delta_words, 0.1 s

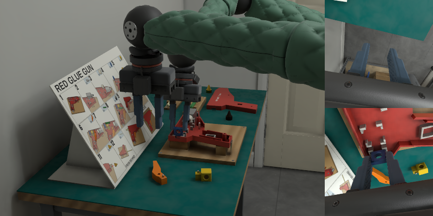R 31 511 1188, -8 96 -26, 96 0 -29, 25. L -40 381 914, 0 100 0, 96 0 -28, 32. Base. Camera 594, -1 36 93, 100 3 0

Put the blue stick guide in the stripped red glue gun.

R down 9 close 11 L right 0 B500500500
